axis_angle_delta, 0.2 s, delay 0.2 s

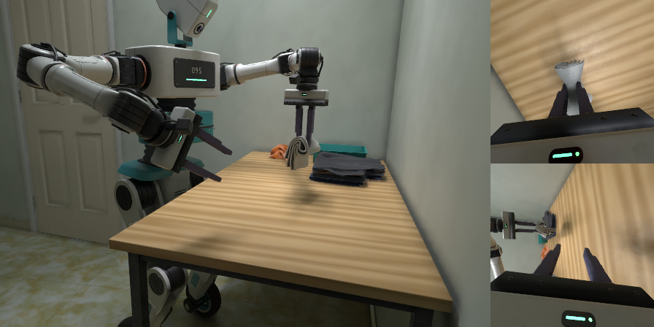R 499 -280 946, 10 86 -51, -6 -50 -86, 58. L 537 82 959, 0 0 -100, -99 -16 0, 20. Base. Camera 997 -857 1120, -58 79 -22, 80 59 2

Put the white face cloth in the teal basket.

right position: 0.0 0.0 0.0
left position: -1.7 5.0 1.6; rotation: 0.00 0.00 1.00 1.0; gripper: 1.2
base: 0.0 0.0 0.0
